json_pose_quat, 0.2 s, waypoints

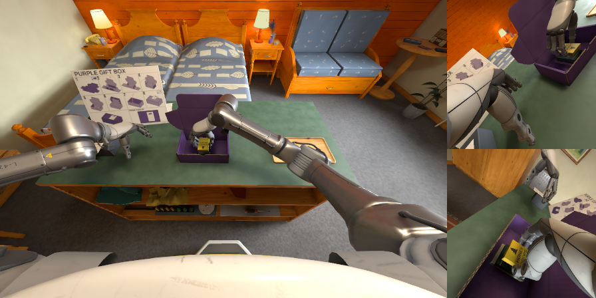R 599 97 72, 0 0 -100, 2 100 0, 45, tips 13 19 134, 25 80 136, 6 80 136, -11 81 131. L 549 356 128, 4 -2 -100, -93 35 -5, 104, tips 9 10 133, 25 -113 135, 6 -112 135, -11 -113 131. Base. Head 0 52. Camera 159 1 626, 60 0 -80, 0 -100 0
{"right": {"position": [0.599, 0.097, 0.072], "rotation": [0.001, -0.008, -1.000, 0.000], "gripper": 0.045, "thumb": [0.013, 0.019, 0.134], "index": [0.025, 0.080, 0.136], "middle": [0.006, 0.080, 0.136], "ring": [-0.011, 0.081, 0.131]}, "left": {"position": [0.549, 0.356, 0.128], "rotation": [0.012, -0.568, 0.823, -0.020], "gripper": 0.104, "thumb": [0.009, 0.010, 0.133], "index": [0.025, -0.113, 0.135], "middle": [0.006, -0.112, 0.135], "ring": [-0.011, -0.113, 0.131]}, "base": [0.000, 0.000, 0.000], "head": [-0.002, 0.909]}

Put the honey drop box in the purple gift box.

{"right": {"position": [0.599, 0.097, 0.056], "rotation": [0.000, -0.008, -1.000, 0.000], "gripper": 0.031, "thumb": [0.013, 0.038, 0.131], "index": [0.024, 0.070, 0.133], "middle": [0.006, 0.074, 0.135], "ring": [-0.011, 0.078, 0.131]}, "left": {"position": [0.549, 0.356, 0.129], "rotation": [0.013, -0.568, 0.823, -0.020], "middle": [0.007, -0.113, 0.135]}}
